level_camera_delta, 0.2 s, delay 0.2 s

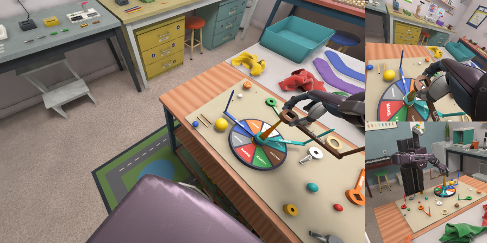R 296 310 214, -30 95 5, 17 0 99, 37, tips 13 15 104, 20 64 105, 5 64 105, -9 36 46, -18 36 42. Base. Camera 516, 0 85 53, 100 0 0

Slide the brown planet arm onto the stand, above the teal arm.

R493502502500497500485t503534488i498481495m499483494r500500500l500500500 B500500500
